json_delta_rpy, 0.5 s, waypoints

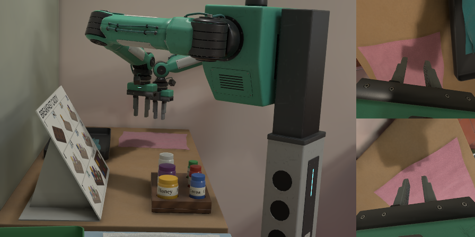R 648 -309 80, -1 0 -100, -98 -19 1, 26. L 567 -78 134, 0 0 -100, 97 25 0, 34. Base. Camera -787 1642 547, 55 -81 -19, -82 -57 4

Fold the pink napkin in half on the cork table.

{"right": {"position": {"x": 105.1, "y": 85.7, "z": -1.9}, "rotation": {"roll": -0.2, "pitch": -0.1, "yaw": 22.8}, "grip": 0.31}, "left": {"position": {"x": 55.5, "y": 54.7, "z": -53.3}, "rotation": {"roll": -0.2, "pitch": 0.1, "yaw": 20.1}}}
